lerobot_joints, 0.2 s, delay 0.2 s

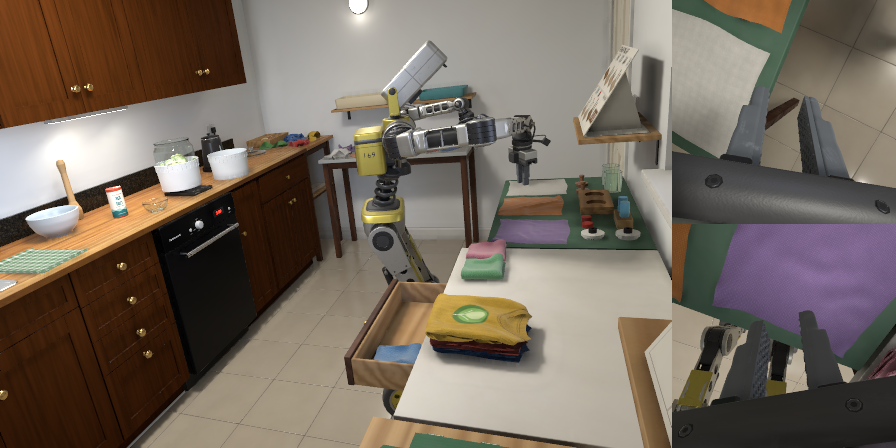R joints 98 33 -100 92 98 -80 38, 478 -119 986, 1 6 -100, 35 -94 -6, 24. L joints 101 93 -93 117 -79 73 108, 389 357 1036, 31 -29 -90, -94 6 -34, 24. Torso joints 435. Base. Camera 104 -1982 1501, -17 94 -31, 98 13 -14
{"right_j1.pos": 98.3, "right_j2.pos": 32.6, "right_j3.pos": -100.4, "right_j4.pos": 92.1, "right_j5.pos": 98.2, "right_j6.pos": -80.4, "right_j7.pos": 38.1, "right_grip.pos": 22, "left_j1.pos": 100.8, "left_j2.pos": 92.5, "left_j3.pos": -93.1, "left_j4.pos": 117.2, "left_j5.pos": -78.7, "left_j6.pos": 73.0, "left_j7.pos": 107.6, "left_grip.pos": 22, "t1.pos": 434.5, "forward.pos": 0.0, "left.pos": 0.0, "turn_left.pos": 0.0}

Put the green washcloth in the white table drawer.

{"right_j1.pos": 104.1, "right_j2.pos": 36.3, "right_j3.pos": -103.2, "right_j4.pos": 91.4, "right_j5.pos": 108.1, "right_j6.pos": -77.6, "right_j7.pos": 29.9, "right_grip.pos": 22, "left_j1.pos": 100.8, "left_j2.pos": 92.5, "left_j3.pos": -93.1, "left_j4.pos": 117.2, "left_j5.pos": -78.7, "left_j6.pos": 73.1, "left_j7.pos": 107.6, "left_grip.pos": 22, "t1.pos": 433.9, "forward.pos": 0.0, "left.pos": -0.1, "turn_left.pos": 0.0}
